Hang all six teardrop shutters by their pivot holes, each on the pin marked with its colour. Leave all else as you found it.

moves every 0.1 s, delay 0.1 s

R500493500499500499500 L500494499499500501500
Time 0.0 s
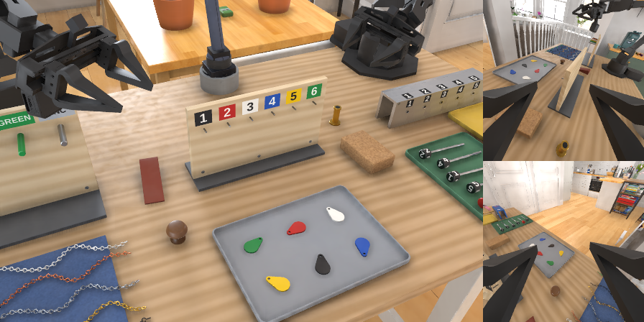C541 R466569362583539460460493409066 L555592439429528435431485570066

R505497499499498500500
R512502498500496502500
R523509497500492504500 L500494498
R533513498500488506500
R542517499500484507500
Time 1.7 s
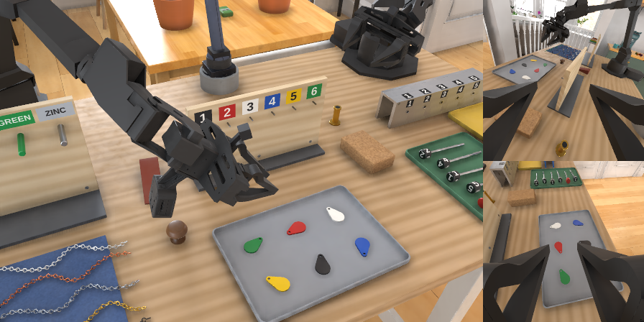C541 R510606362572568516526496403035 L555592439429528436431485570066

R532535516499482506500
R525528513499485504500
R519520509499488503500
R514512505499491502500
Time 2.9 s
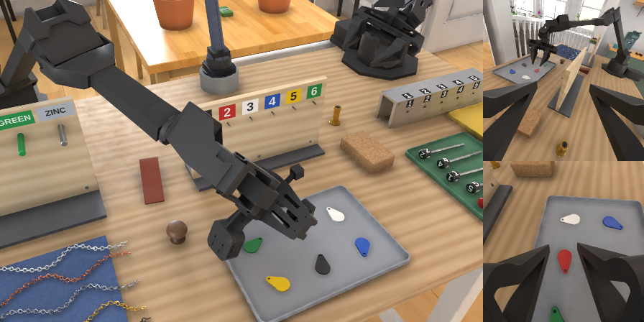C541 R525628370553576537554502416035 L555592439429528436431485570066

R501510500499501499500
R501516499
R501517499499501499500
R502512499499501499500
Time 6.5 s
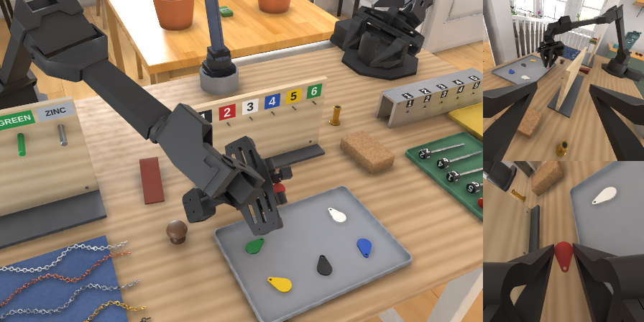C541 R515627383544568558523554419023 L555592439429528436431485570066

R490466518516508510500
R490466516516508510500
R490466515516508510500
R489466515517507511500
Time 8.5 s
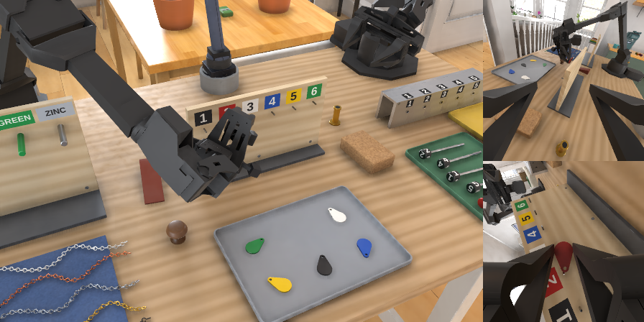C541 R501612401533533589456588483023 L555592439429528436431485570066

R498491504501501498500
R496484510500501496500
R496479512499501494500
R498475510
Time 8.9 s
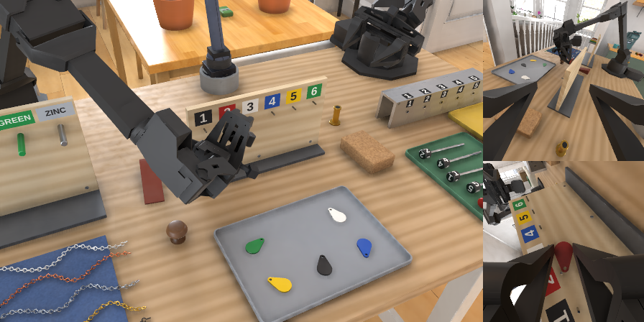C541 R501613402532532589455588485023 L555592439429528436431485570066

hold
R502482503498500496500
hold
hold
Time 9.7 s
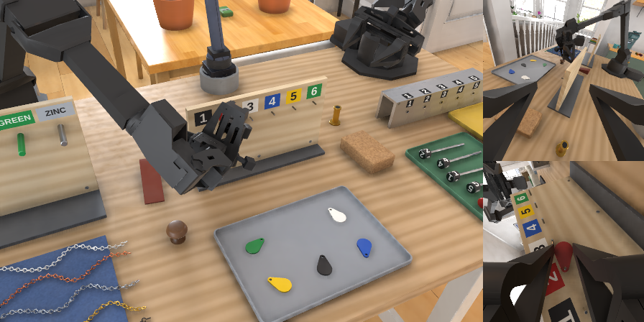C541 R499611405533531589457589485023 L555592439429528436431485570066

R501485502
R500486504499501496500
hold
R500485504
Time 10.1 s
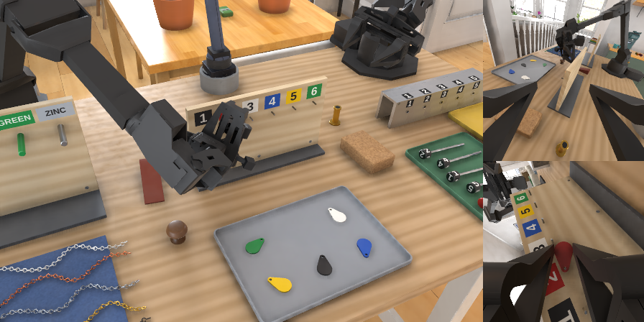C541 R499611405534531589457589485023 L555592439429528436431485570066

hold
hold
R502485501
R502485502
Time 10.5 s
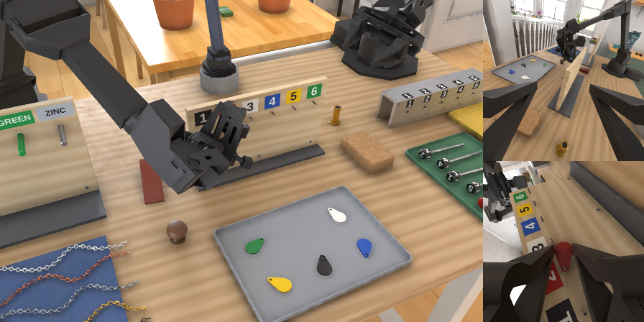C541 R499611406534531589457589485023 L555592439429528436431485570066

R500484505499501496500
R499484507
R500484506499501495500
R501485504
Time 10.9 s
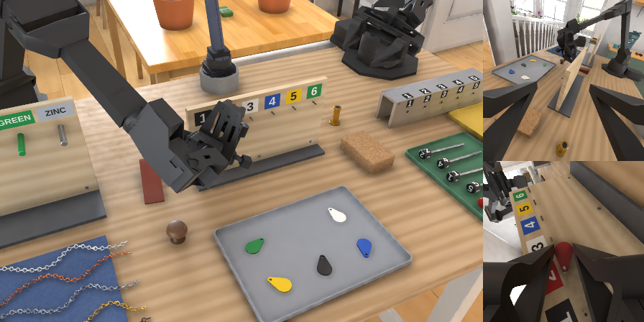C541 R498611406535530589458589486023 L555592439429528436431485570066

hold
hold
R502484500498501497521
hold
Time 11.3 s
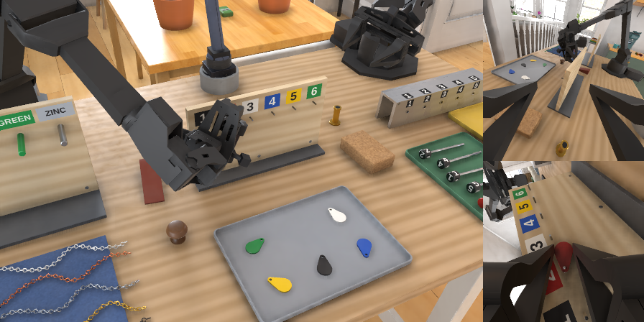C541 R498611407535530589458590486023 L555592439429528436431485570066

hold
hold
hold
hold
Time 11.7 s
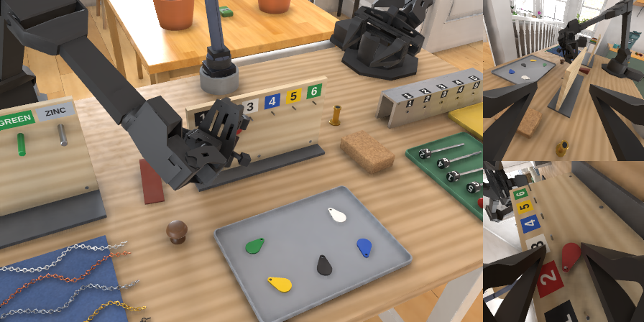C541 R498611407535530589458590486044 L555592439429528436431485570066

hold
R502484496496500495500
R503483491493500493500
R506482485489500491500
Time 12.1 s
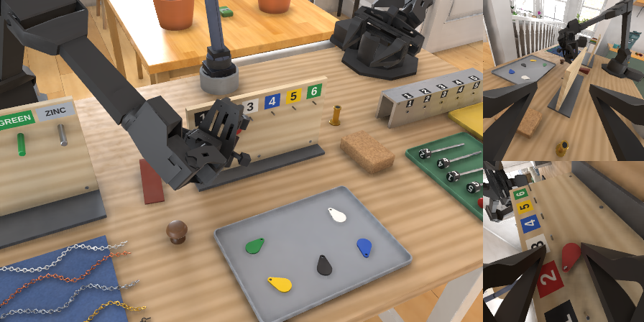C541 R498611407535530589458590486044 L555592439429528436431485570066

R510483479486501490500
R513491474482501490500
R516499471479501490500
R520503469477501490500
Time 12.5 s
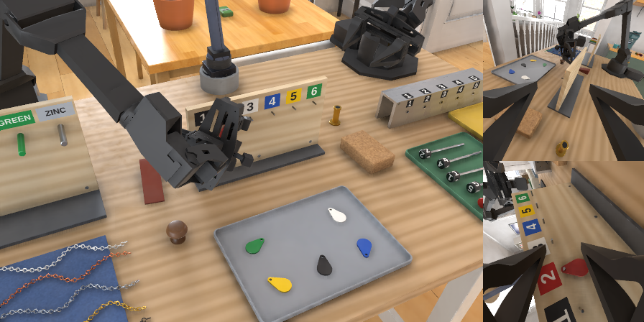C541 R500611403537537585464590476044 L555592439429528436431485570066

R523506468476501490505
R526509466475501490500
R527509464475501490500
R528508465475501490500
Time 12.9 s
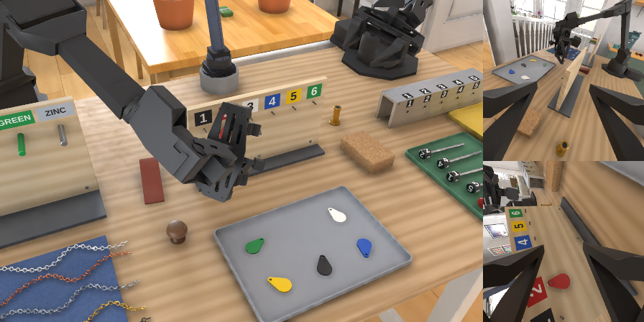C541 R504614395541551575471586457049 L555592439429528436431485570066

R529506465475500490500
R530504465474500490500
R531502463474500490500
R531500461475500489500
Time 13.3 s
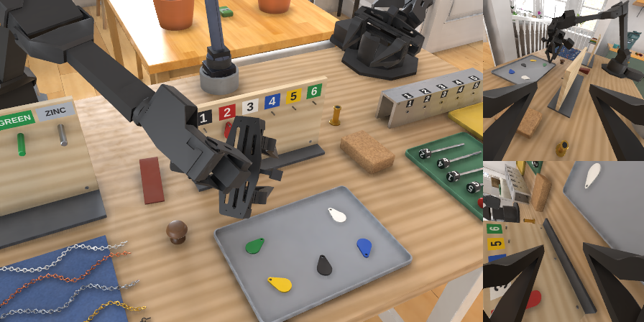C541 R513619382547567557479572434049 L555592439429528436431485570066

R530498459475500489500
R529498457475500489500
R528497457475500489500
R527497458474499490500
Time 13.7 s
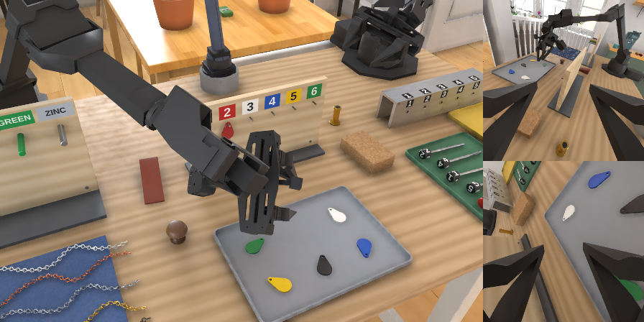C541 R521621372553574541485556419049 L555592439429528436431485570066

R525497459474499490500
R522498462474498491500
R519501466475498492500
R515505473477498494500
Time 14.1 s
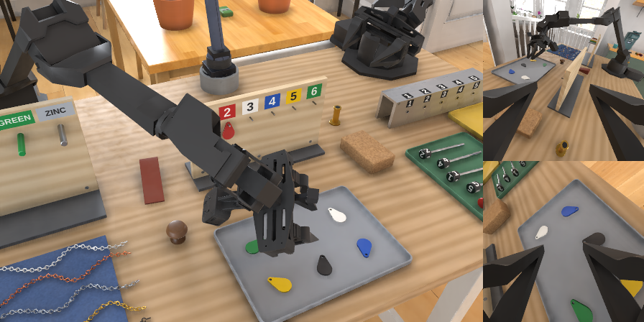C541 R528624358560578519490530405049 L555592439429528436431485570066

R512508481480498496500
R510507488483498497500
R507507494487498498500
R505504497
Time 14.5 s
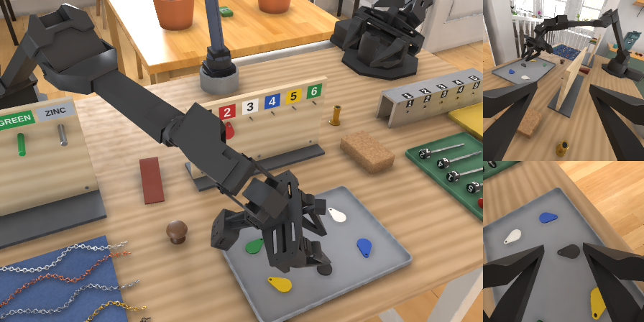C541 R531628351563578504493511401049 L555592439429528436431485570066

R504500498494499499500
hold
hold
hold
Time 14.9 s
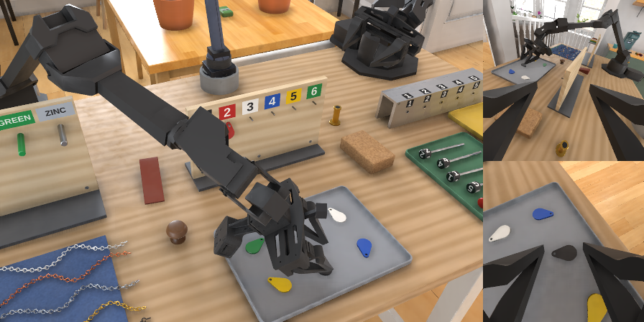C541 R532631350563578499495502400049 L555592439429528436431485570066

R502494500499500498500
R502498500
R503502501
R503504501499500497500
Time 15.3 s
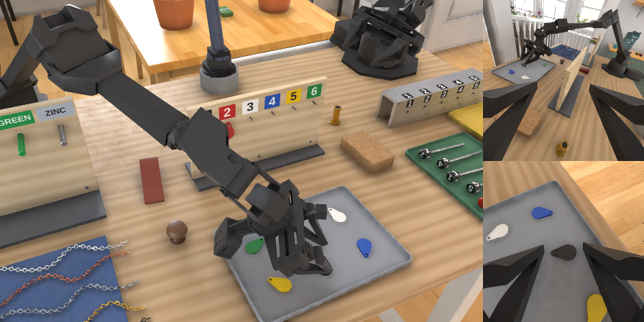C541 R532632349563578498495501400049 L555592439429528436431485570066

R503505501
R503503501
R502501501
R502499501
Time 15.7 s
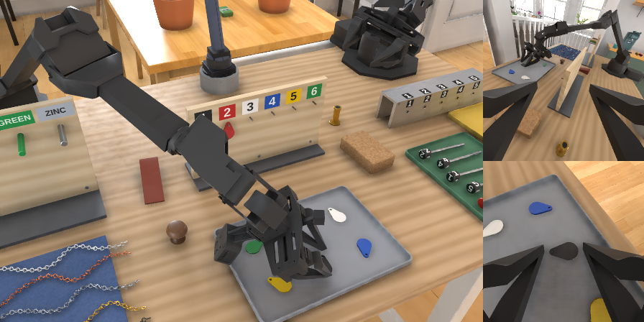C541 R532635350563577498495501400049 L555592439429528436431485570066

hold
hold
hold
R502496500499500499497
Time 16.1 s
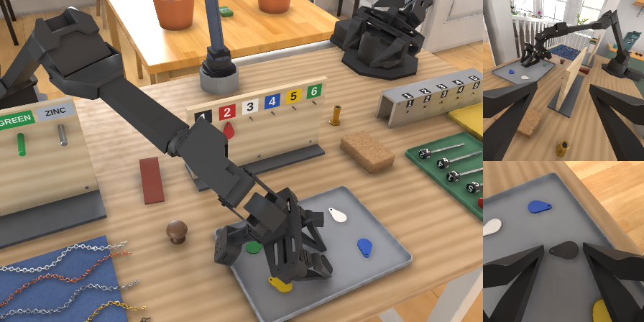C541 R532636350564577497495501400049 L555592439429528436431485570066

hold
R502496500499500499497
hold
R501496500499500499497
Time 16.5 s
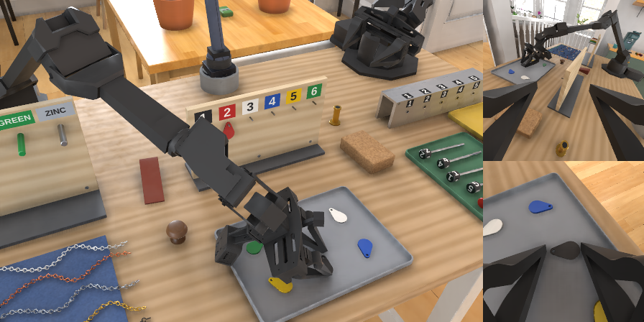C541 R532636350564577497495501400044 L555592439429528436431485570066

hold
R501496499499500500497
hold
R500496499499500500497
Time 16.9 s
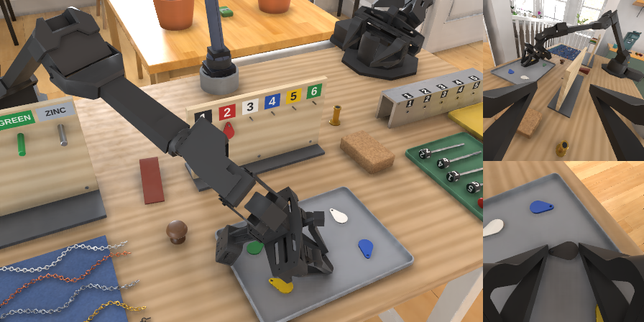C541 R533636350564576497495501400038 L555592439429528436431485570066

hold
R500496499499499500497
R500496499499499500497
R500496499499499500497
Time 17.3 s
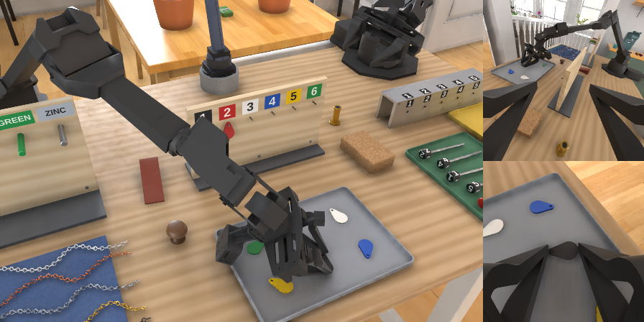C541 R533636350564577497494501400037 L555592439429528436431485570066

hold
R500496499499499500497
R500493498499499499500
R501479498500500498500
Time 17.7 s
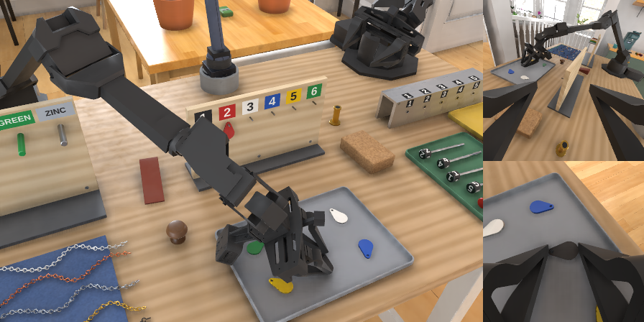C541 R533636350564577497494501400037 L555592439429528436431485570066

R500464499502501497500
R494457504507501499500
R489452510512501501500
R484450516515501502500
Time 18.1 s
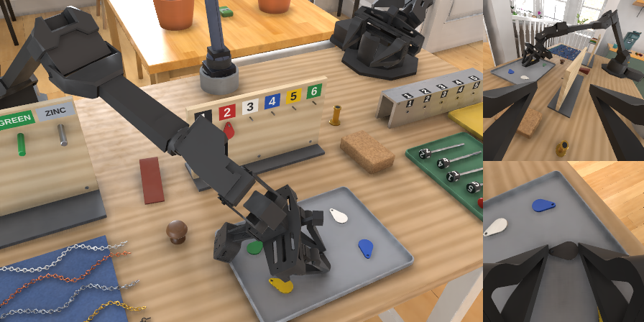C541 R531635351563578500494506400037 L555592439429528436431485570066

R480453521518501504500
R476459526520500505500
R473467529522500506500
R472471531522500507500
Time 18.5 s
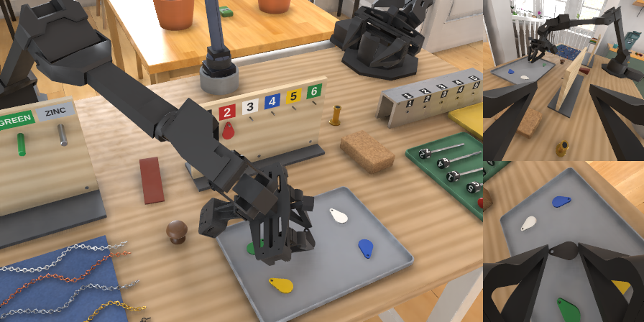C541 R526629357558581514492522403037 L555592439429528436431485570066

R472473531522500507500
R472473530521500507500
R472472530521500507497
R471471529522500507500
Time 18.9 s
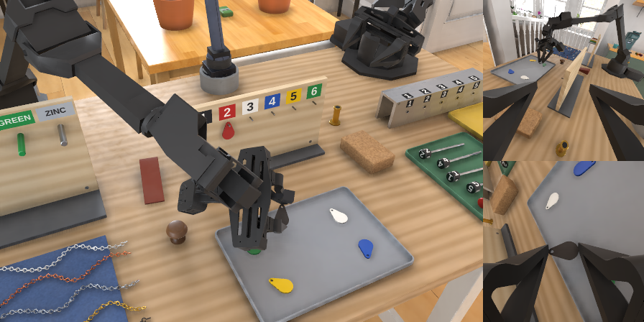C541 R515627368547580538487548413037 L555592439429528436431485570066

R471470529522500507500
R470469528522500507500
R469468527522500507500
R469467526522500507500
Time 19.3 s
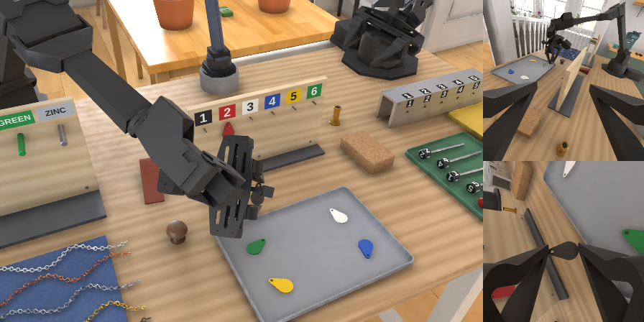C541 R506625377539574555481565426037 L555592439429528436431485570066

R469466525522500508500
R471466524522500508500
R472466523522500508500
R474466522522500507500
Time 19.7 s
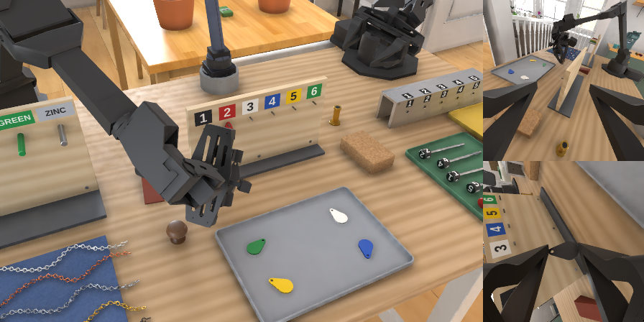C541 R495620386530559575471580448037 L555592439429528436431485570066

R476469520522500507500
R480476517521500508500
R484484514519500508500
R489489510516500506500
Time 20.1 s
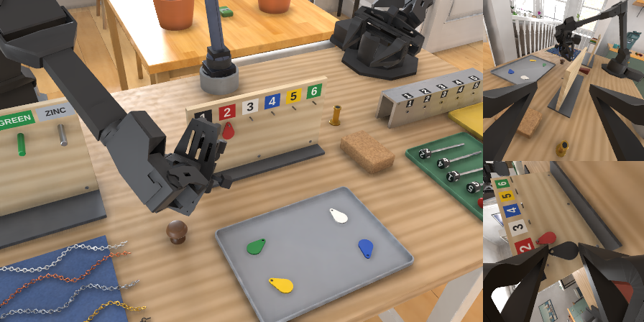C541 R487614393524541588461587470037 L555592439429528436431485570066

R492494507512500505500
R495496504509501503500
R498496502506501502500
R499496501
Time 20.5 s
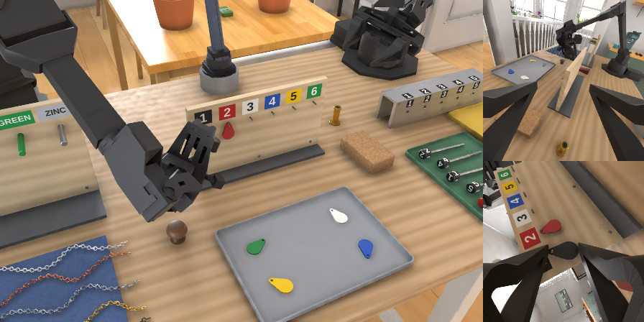C541 R484613396521530593455588482037 L555592439429528436431485570066

hold
hold
hold
R500493501500500499500
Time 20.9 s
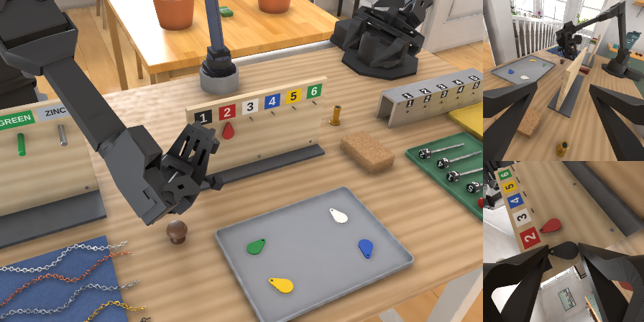C541 R484613397521528594454588484037 L555592439429528436431485570066

R499490503498500498500
R499486505497499497500
hold
hold
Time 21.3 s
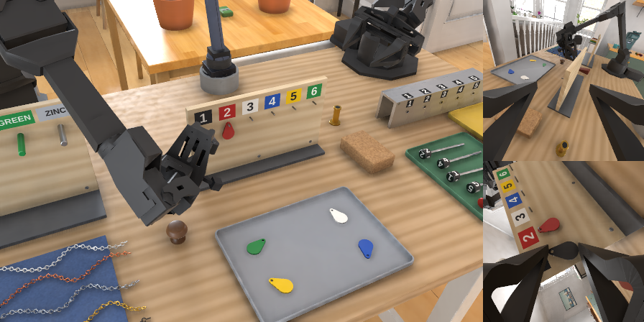C541 R483613397521527594454587485037 L555592439429528436431485570066

hold
R501487501497500497500
hold
hold
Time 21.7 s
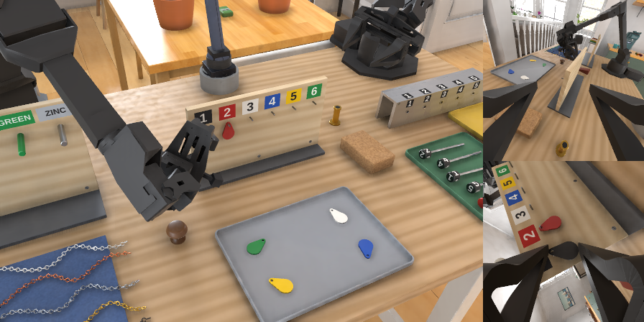C541 R483612398520528594455588484037 L555592439429528436431485570066

hold
hold
R501488502
R500488504497500497500
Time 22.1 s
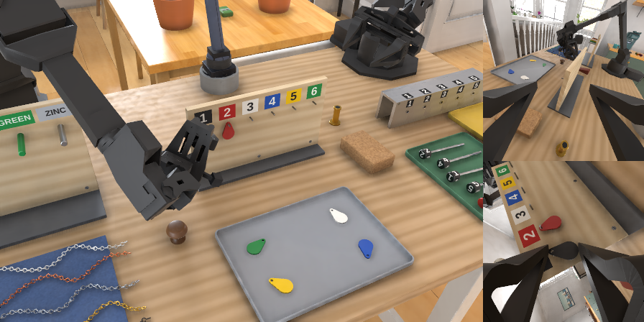C541 R483612398520529594455588483037 L555592439429528436431485570066

R500488505
R500487504
hold
hold
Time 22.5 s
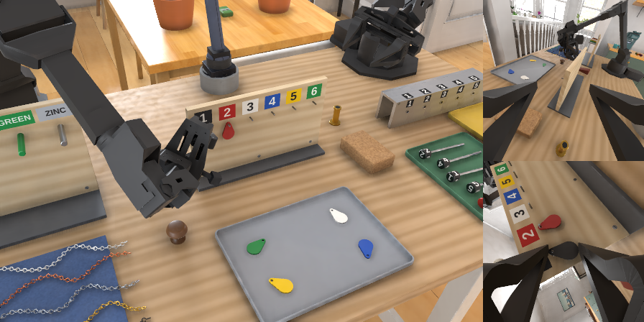C541 R483612399521529593455587483037 L555592439429528436431485570066

hold
R501488501
R500488504497500497500
R499488506
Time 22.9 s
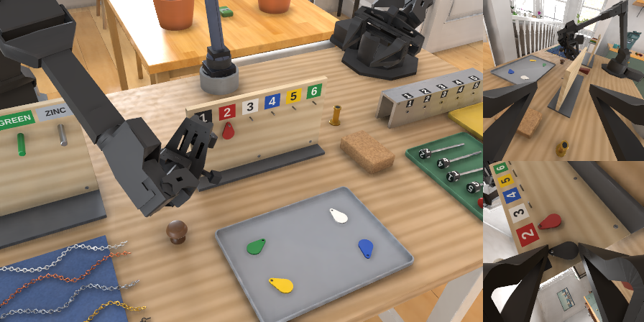C541 R482612399520529593455587483037 L555592439429528436431485570066

R499488506
hold
R501488502497500497500
hold
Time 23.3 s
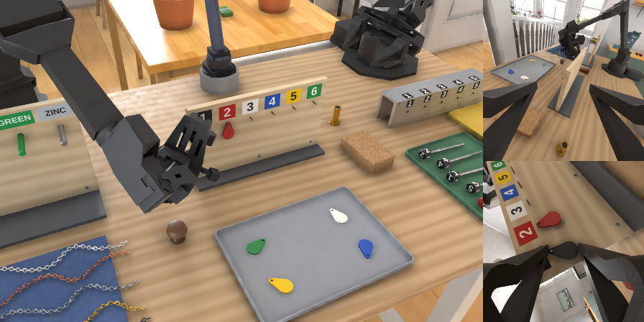C541 R482612400521530593455587482037 L555592439429528436431485570066

R501488501497500497513
hold
hold
hold
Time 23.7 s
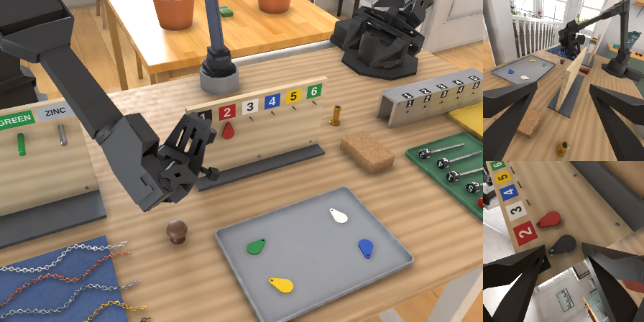C541 R482612400521530593455587482046 L555592439429528436431485570066

hold
R502488496498502496500
R503487492498504495500
R507488486497508493500
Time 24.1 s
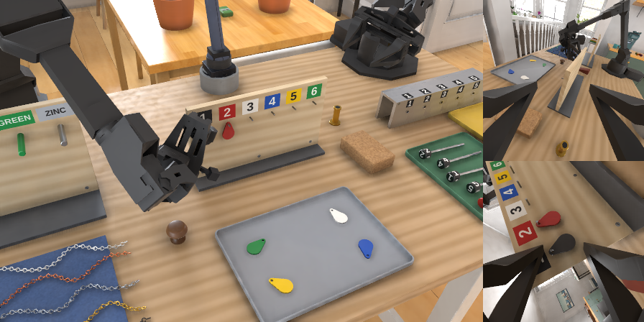C541 R482612400521530593455587482050 L555592439429528436431485570066

R512489481495511491500
R521494478493514489500
R530498476492516486500
R538498478490517483500
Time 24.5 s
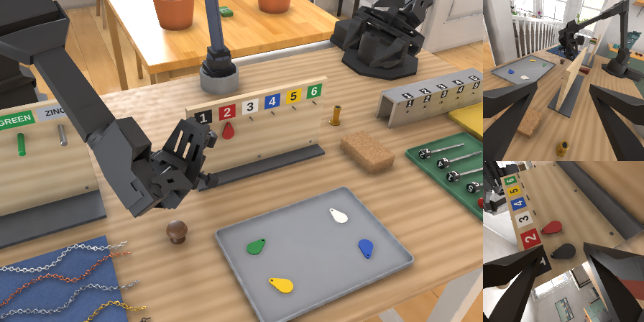C541 R484613396531531590458589483050 L555592439429528436431485570066

R543498480489516482497
R545498482488516482500
R547497484487516482497
R548496485487516482500
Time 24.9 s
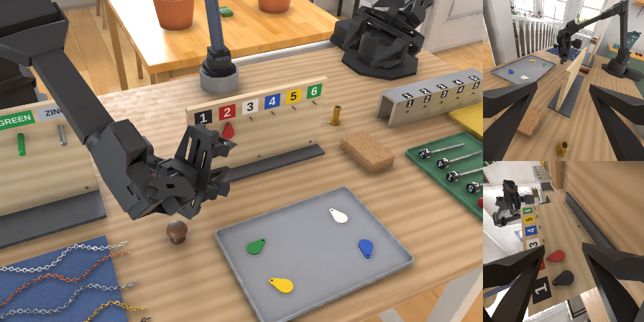C541 R496614390551533579471593480047 L555592439429528436431485570066

R549495483486516483497
R549493482486515484500
R549491481485516484497
R548490481484516485500
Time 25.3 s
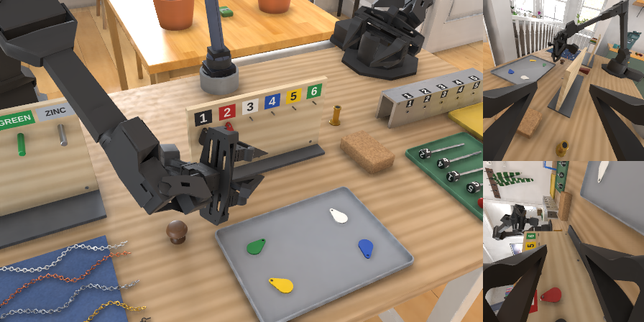C541 R510615385569534564483594469042 L555592439429528436431485570066

R546490481484516485496
R544490481483516487500
R543489481483517488500
R541488481483517489500
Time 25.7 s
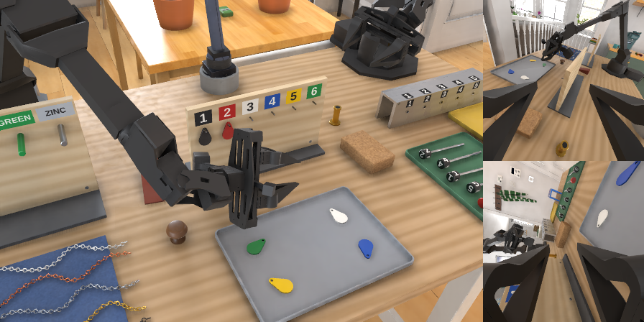C541 R523615380583532546490589455035 L555592439429528436431485570066

R540487481483518490500
R538487480482518492500
R536486478482518494500
R534487479482518496500
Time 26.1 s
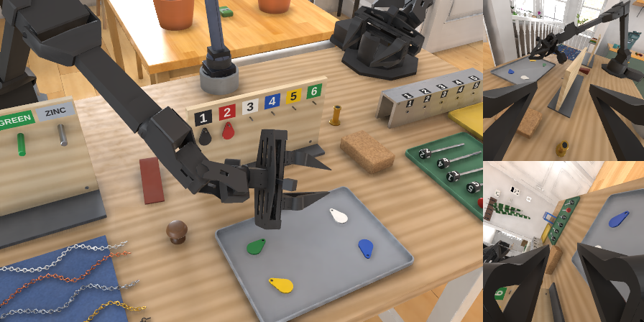C541 R535615374592531523489579440035 L555592439429528436431485570066

R531488479482518498500
R527490481483518500500
R524491483483518502500
R520493486484518505500
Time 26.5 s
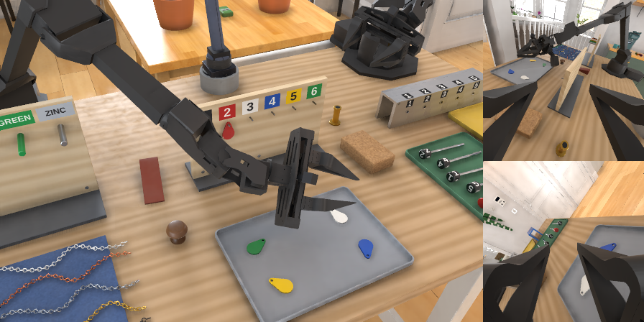C541 R544615368595532499477565428035 L555592439429528436431485570066

R517495488485518508500
R513498493486516511500
R509499497487515513500
R505500502489512516500
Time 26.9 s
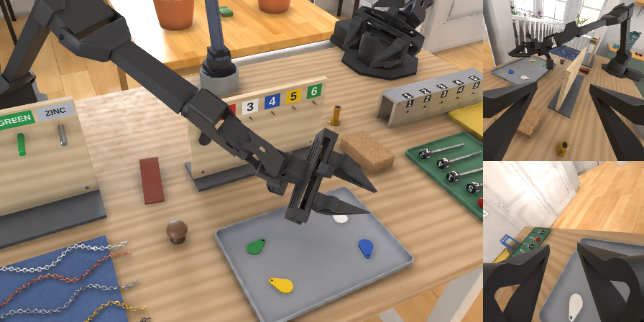C541 R549616364590538478460551424035 L555592439429528436431485570066

R501502507490510518500
R498504512493508520500
R496507517498507521500
R494507522499503522500
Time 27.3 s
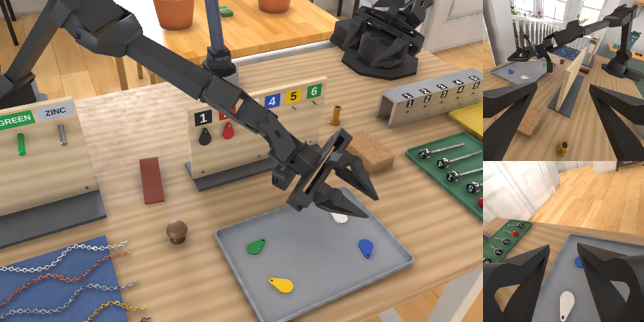C541 R549620364577551461442529424035 L555592439429528436431485570066

R492507524501500522500
R491505523503499520500
R491504519504498518500
R493502512504498513500
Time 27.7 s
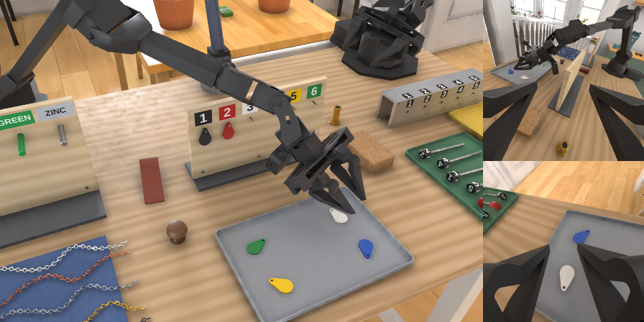C541 R546626372557570458434509425035 L555592439429528436431485570066

R495501505503499509500
R498499500502500505500
R500497498501500503500
R502494497
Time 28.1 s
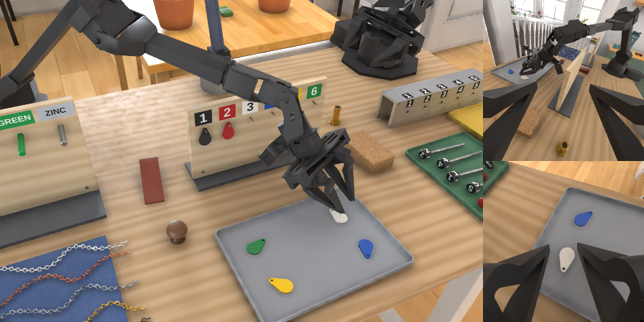C541 R543630375547579462435502424035 L555592439429528436431485570066

hold
hold
hold
R503496496
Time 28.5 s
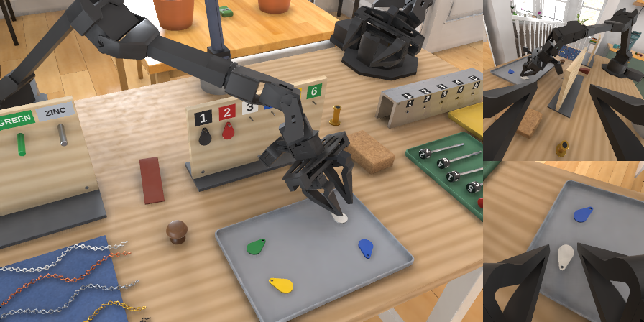C541 R542632375545581463435501424035 L555592439429528436431485570066

R502502496499501498500
R503506497498501498500
R503507498498500499500
R502504500
